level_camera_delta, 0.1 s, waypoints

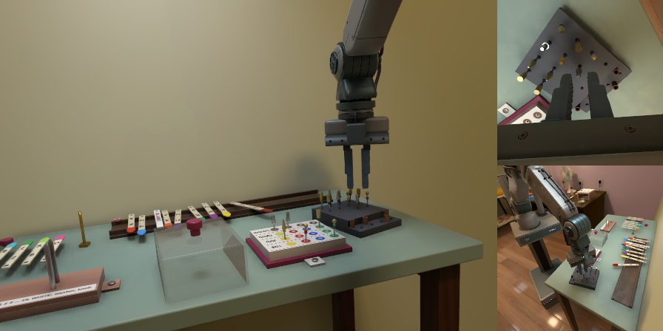R 197 153 669, 0 100 0, 96 0 -29, 16. Camera 232, -1 16 99, 100 8 0

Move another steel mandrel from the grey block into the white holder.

R500528499500500500500
